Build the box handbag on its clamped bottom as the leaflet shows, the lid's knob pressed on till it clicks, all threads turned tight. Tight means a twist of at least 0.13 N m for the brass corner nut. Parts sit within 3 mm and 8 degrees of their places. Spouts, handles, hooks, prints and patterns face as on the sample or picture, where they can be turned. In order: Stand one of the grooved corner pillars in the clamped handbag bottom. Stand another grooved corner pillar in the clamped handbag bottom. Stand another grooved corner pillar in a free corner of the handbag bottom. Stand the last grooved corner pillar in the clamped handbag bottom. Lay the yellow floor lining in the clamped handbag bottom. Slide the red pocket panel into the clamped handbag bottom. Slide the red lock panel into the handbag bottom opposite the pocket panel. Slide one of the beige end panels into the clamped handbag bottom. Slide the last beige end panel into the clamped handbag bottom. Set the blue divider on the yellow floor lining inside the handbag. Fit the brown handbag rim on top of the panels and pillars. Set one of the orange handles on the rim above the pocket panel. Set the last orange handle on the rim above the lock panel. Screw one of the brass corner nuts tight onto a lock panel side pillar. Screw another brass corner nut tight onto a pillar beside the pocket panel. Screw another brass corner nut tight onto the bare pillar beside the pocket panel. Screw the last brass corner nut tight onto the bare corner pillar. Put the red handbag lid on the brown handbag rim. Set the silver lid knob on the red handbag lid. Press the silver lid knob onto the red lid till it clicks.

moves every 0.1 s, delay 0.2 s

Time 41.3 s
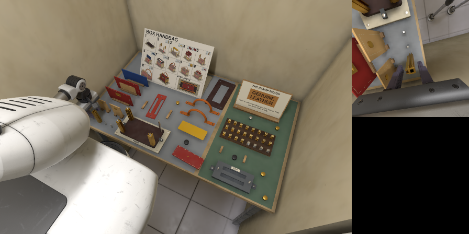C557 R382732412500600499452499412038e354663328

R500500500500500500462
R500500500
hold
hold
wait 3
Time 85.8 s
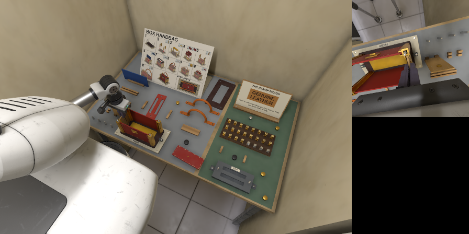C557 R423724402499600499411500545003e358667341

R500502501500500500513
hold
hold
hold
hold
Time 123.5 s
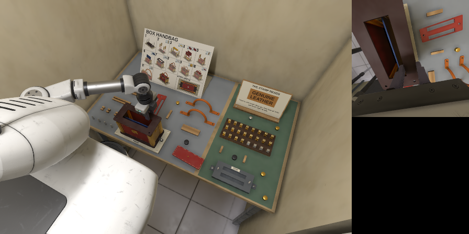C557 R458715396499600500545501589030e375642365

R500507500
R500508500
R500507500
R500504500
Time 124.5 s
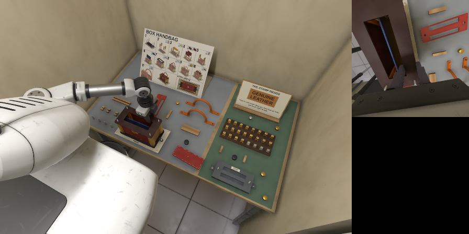C557 R458721396500600500544501590030e375644366

R500500500
hold
hold
hold
R501490501
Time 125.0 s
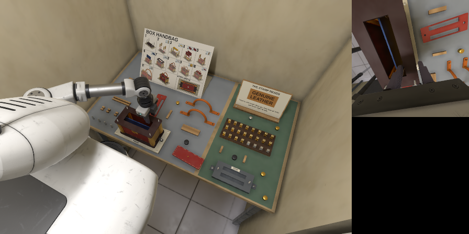C557 R458721396500600500544500590040e375644366

R503481502500500500490
R512478506
R523484512
R537494520
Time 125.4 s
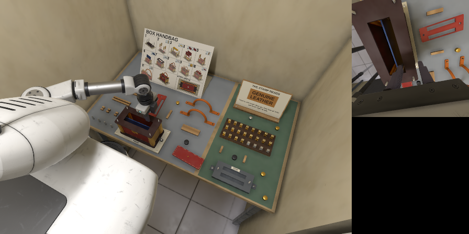C557 R460715397500600500544500590040e377642366

R547503525
R553507528
R554507529
R554507529e552513535
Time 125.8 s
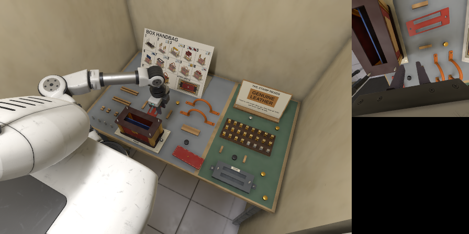C557 R477714406499600499544501590030e393641381

R554508529
R555508529500501500500
R554508529
R553508528
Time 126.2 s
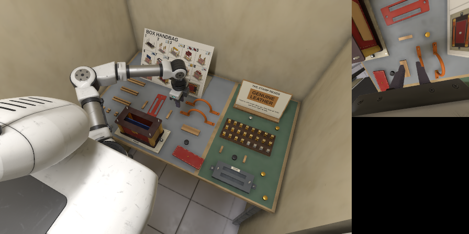C557 R497717416499600499544501590030e409645391

R550508527
R543508524
R532509518
R519512511
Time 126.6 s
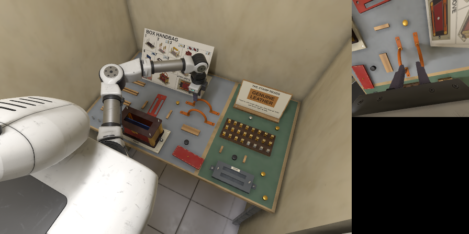C557 R519720427499600499545502589030e432650398

R508514505
R502511502
hold
hold
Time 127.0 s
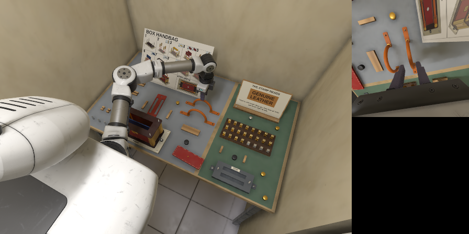C557 R526725431499600499545501589030e443654399

hold
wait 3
R499510501
R498519502
R499524501
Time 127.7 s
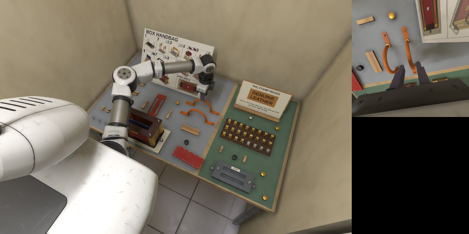C557 R526725431499600500545501589030e443654399

R500521500
R500513500
hold
R500500500
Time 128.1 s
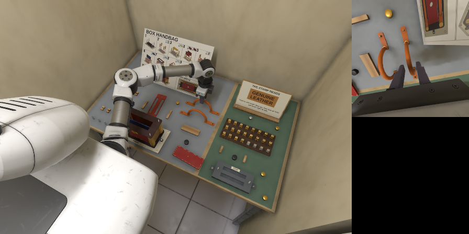C557 R525734431499600499545501589030e443658400

R500500499500500500470
hold
hold
hold
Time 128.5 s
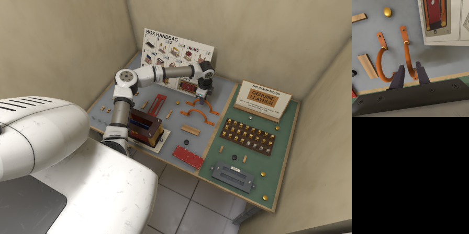C557 R525735431499600499545501589030e443659400

hold
hold
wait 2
R500489500
R500477500
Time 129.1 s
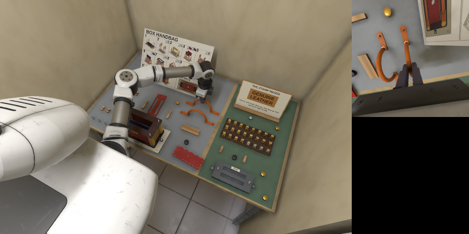C557 R525735431499600499545501589011e443659400

R499463500
R496458499
R486462495
R474472490
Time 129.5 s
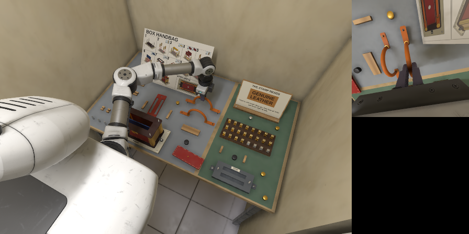C557 R525724431499600500545501589011e442652399

R460479484
R450482480
R445483478e443487483
R444484478e445489480
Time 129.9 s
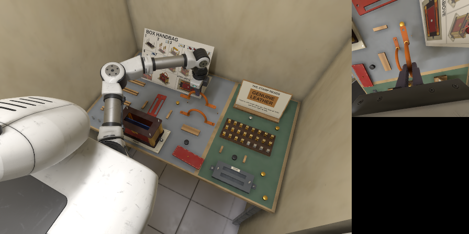C557 R513713427499600500545500589011e426645396

R444484478e444489475
R444483477e447488471
R443483477
R443483478
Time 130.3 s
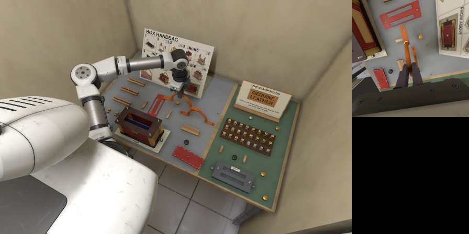C557 R493707419500600500545500589011e408641389

R444484478
R445484478
R448485479
R454487482
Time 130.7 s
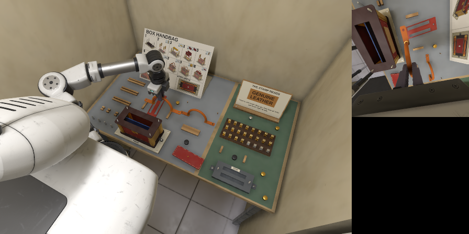C557 R470700410500600500545500589011e387637375

R465491486
R476497491e483506479
R487505495
R495512499
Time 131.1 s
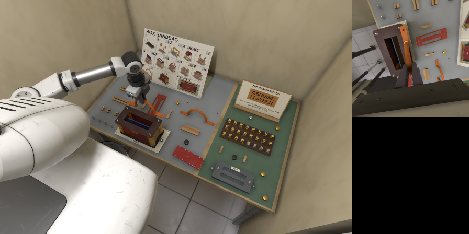C557 R451695403500600500545501589011e373636359

R499510500
hold
hold
hold
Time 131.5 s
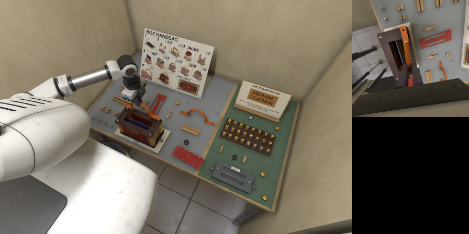C557 R448698402499600499545501589011e371638356

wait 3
R501503500
R501507500501500500500
R501509500
R500509500
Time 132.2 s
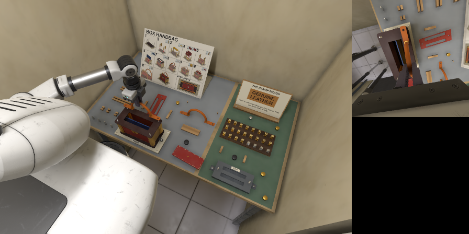C557 R448699401499600499545501589011e371639357

R500509500
R500508500
R500505500
hold
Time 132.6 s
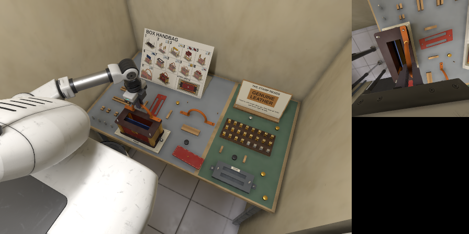C557 R448703401499600500545500589011e370640357

hold
R500500500500500500513
hold
hold
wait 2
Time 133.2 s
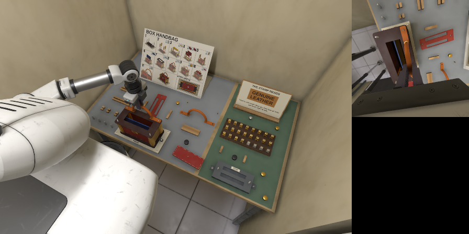C557 R448703401500600500545500589012e370641357

hold
hold
hold
R500489500
R501479500500500500506
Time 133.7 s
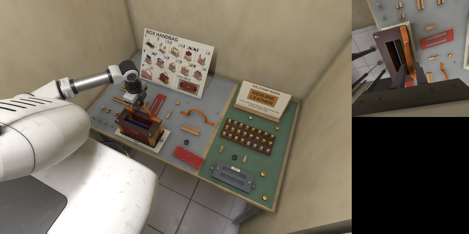C557 R448703401500600500545500589024e370641357

R505476501
R512482503
R528495506
R543508508
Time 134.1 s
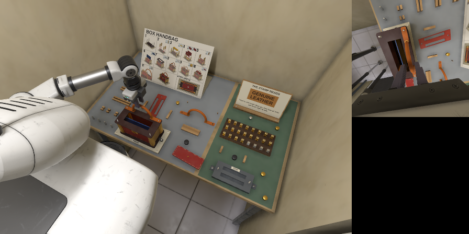C557 R449697402499600500545500589024e371637356

R555516510
R560518512e544504548
R563518513
R563519512
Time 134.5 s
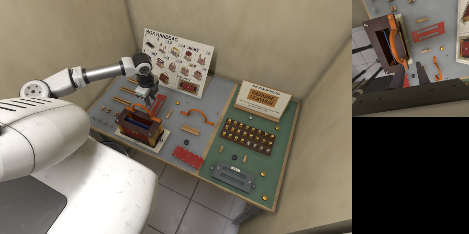C557 R464698404499600500545501589030e382635369

R563519512
R563519512500500499500
R562520512
R558523512
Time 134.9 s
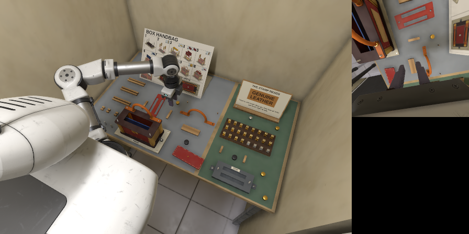C557 R490706409499600500545501589030e404638386

R546529510
R532534507
R516532503e517521508
R506524501
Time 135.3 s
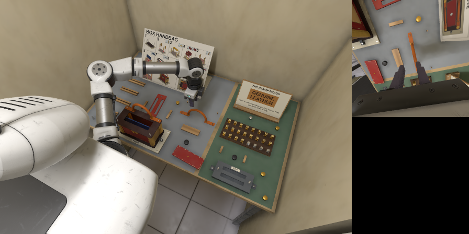C557 R513715413499600499545501589030e426643396

R501513501
R500504501500500500500
hold
hold
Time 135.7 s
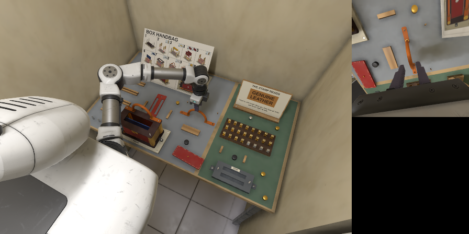C557 R517725414499600500545501589030e431650398

R499500500
hold
hold
hold
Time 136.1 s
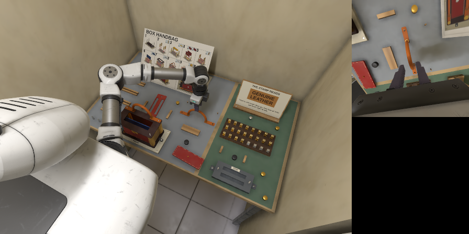C557 R517725414499600500545501589030e431650398

R500510500
R499519500
R499524500
R499520501
R500513500
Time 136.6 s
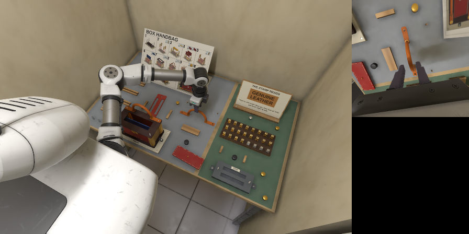C557 R517730414499600499545501589030e431653398

hold
hold
R500500500500500500470
hold
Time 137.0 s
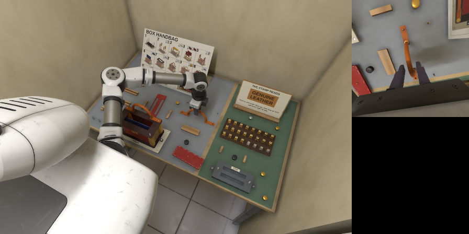C557 R517735414499600499545501589030e431654399

hold
hold
hold
hold
hold
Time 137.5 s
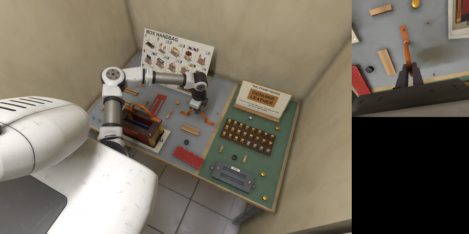C557 R517735414499600499545501589011e431654399

hold
R500488500
R500474500
R499456500
R498444500
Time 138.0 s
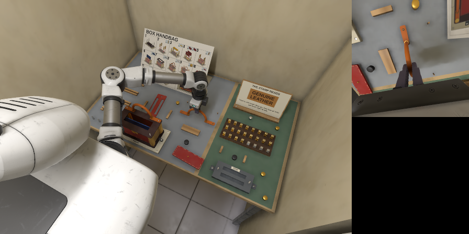C557 R517732414499600499545501589011e431654399

R494437498
R487437494
R475443489e474473485
R464451484e464487486
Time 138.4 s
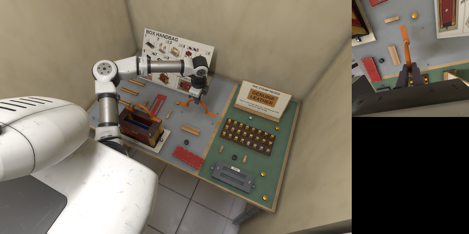C557 R514706413500600500545500589011e427639394

R453462480e454497484
R447470478e448498479
R443477476e446495472
R442480476e445496467
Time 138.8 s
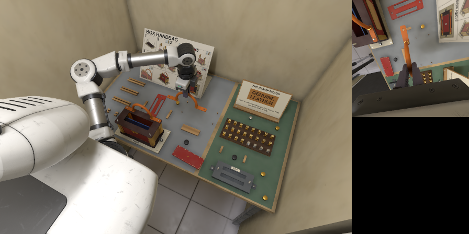C557 R497689406500600500545500589011e409635387

R441481476e447500464
R441481476
R441481475
R441483475e454500449
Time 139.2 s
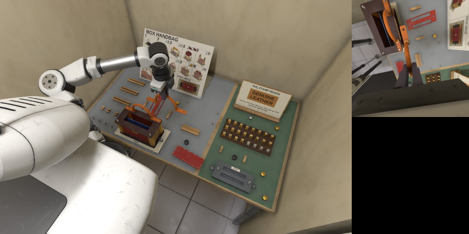C557 R473681397500600500545500589011e387634373

R442488475e456505446
R444497476
R452515480
R463532486500500500500e474523461
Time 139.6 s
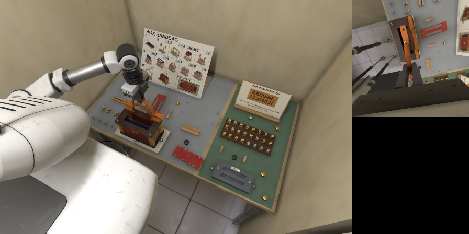C557 R452675388500600500545500589011e373635358

R478544492e482522474
R489546496
R497539499
R499527500
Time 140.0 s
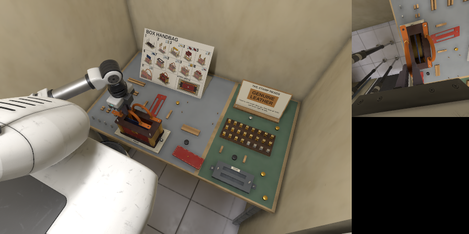C557 R439691383500600499545501589011e360646341

R500513500
hold
hold
hold
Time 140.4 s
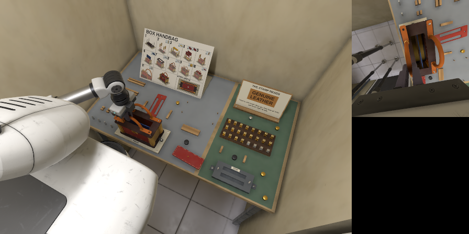C557 R439698383500600500545500589011e359650341

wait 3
R501503500
R502507500
R501509500
R500508500
R500508500
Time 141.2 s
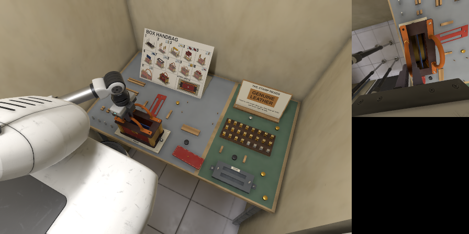C557 R439700383500600500545501589011e360650342

R500508500
R500505500
hold
hold
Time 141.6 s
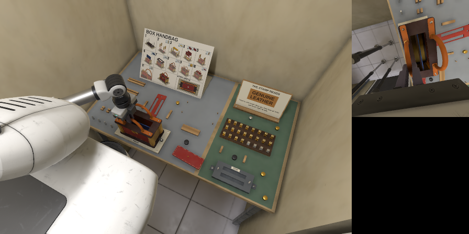C557 R439703383500600500545500589011e359651342

R500500500499500501513
hold
R500500500500500500500
hold
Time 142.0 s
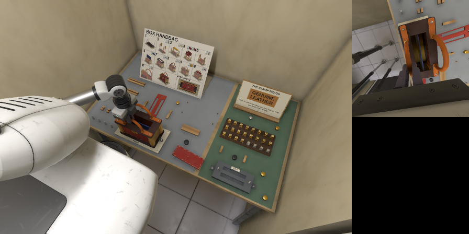C557 R439703383499600499545501589011e360651342

hold
hold
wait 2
R500489500
R501477499500501500512
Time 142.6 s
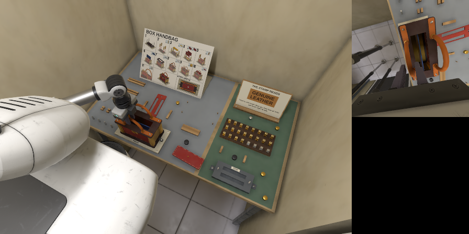C557 R439703383500600499545501589024e359651342

R504470498500503500500
R509472496500506500500
R519483491499514500500e508494517
R530498485499522500500e512502529
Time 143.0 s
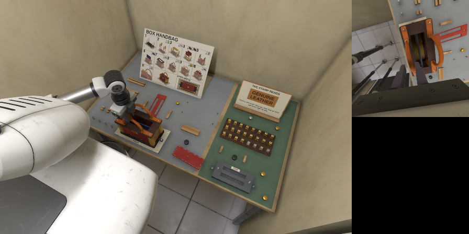C557 R440696382499600499547501588024e360648342

R542509480499531499500
R551514476498538498500
R556516472498542498500
R556517471499543498500
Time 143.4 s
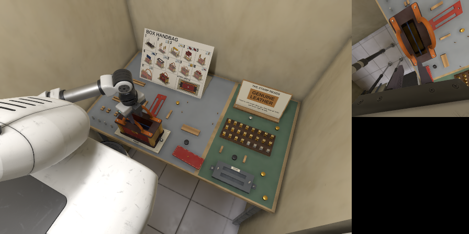C557 R453694375500600498575501566036e369647358

R556517472499542498500e555509560
R557517472499542498500
R558517472499542497500
R557516472499543497500
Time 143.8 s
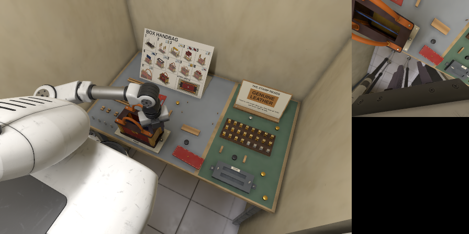C557 R473700365500600497598501519036e384649376

R556516472499543496500
R556516472499542496500e578516528
R557516473499542496500
R557516473499542496500
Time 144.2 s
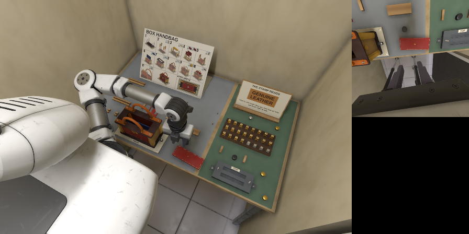C557 R499707352501600494588497453036e422654397

R557517473499542496500
R557517472499542495500
R557516473500542495500
R557516473500542494500
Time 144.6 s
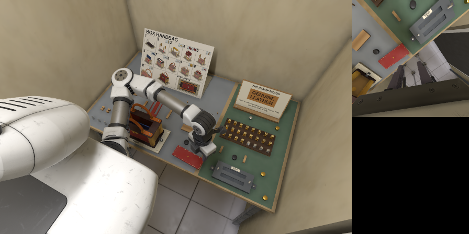C557 R519713341501600492552493415036e446658400

R557516473500542494500e561519484
R557517474500542494500e558519480
R557517474500542494500
R558516474500542494500
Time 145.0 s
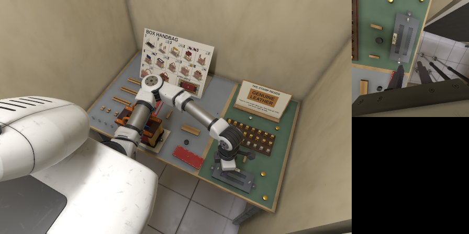C557 R542720329502599490494490401036e473664395

R557516474500542494500
R556516475500542494500
R552515477500539494500
R547514480500534494500
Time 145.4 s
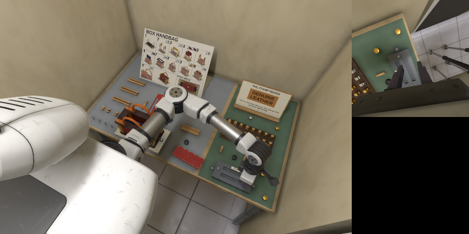C557 R567728316502599488433493427036e500670380

R537518485500525495500
R526522491500518496500
R514523497500510497500
R506519500
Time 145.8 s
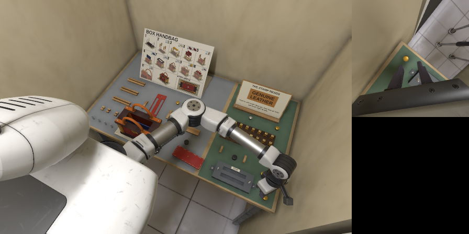C557 R584735307503599486407497463036e511674368

R502512501
hold
hold
hold
